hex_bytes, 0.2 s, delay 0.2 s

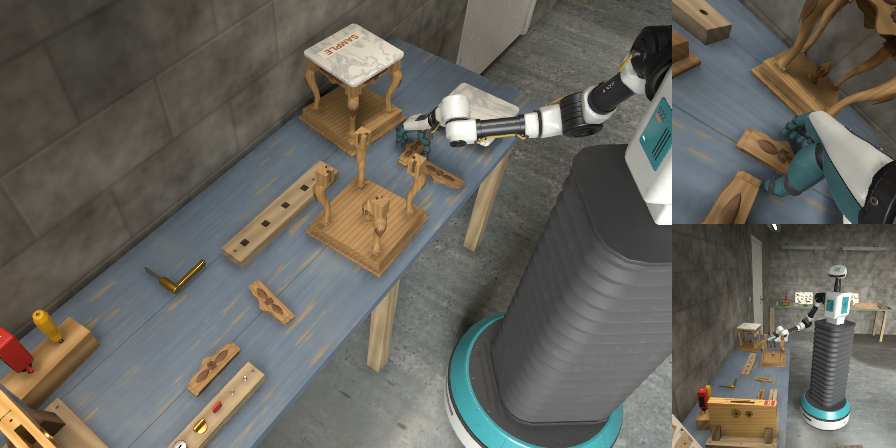R 227 1251 1264, 0 100 0, -79 0 62, 75, tips 15 2 124, 21 91 126, 4 92 125, -13 92 122, -27 93 108. Base. Camera 1268, 0 79 62, 100 0 0

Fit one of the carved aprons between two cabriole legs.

8008008098008008004F17FF8398008017E38007FF7C58007FF7C08008057D5809800800800
